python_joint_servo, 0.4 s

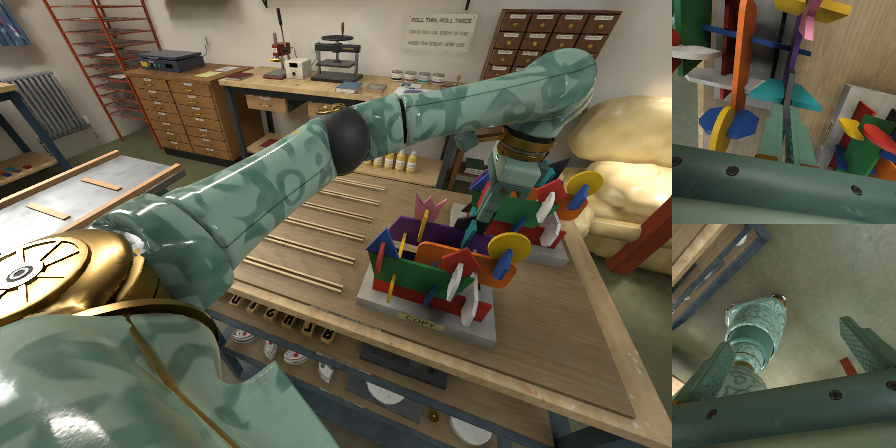R joints 150 63 -123 124 154 -112 91, 354 -289 293, 0 0 -100, 0 -100 0, 110. L joints 97 18 -77 65 134 -134 31, 574 140 223, -2 5 -100, 90 43 0, 5. Torso joints 357. Base. Head 46 41. Camera 118 61 522, 52 54 -66, 72 -69 0
right.servo_j([2.625, 1.100, -2.155, 2.170, 2.689, -1.949, 1.587])
right.gripper.move(0.110)
left.servo_j([1.701, 0.319, -1.348, 1.129, 2.338, -2.331, 0.532])
left.gripper.move(0.005)
torso.move(0.357)
base.move(0.000, 0.000, 0.000)
head.move(0.803, 0.715)

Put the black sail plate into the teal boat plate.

left.servo_j([1.700, 0.321, -1.346, 1.135, 2.334, -2.327, 0.533])
left.gripper.move(0.026)
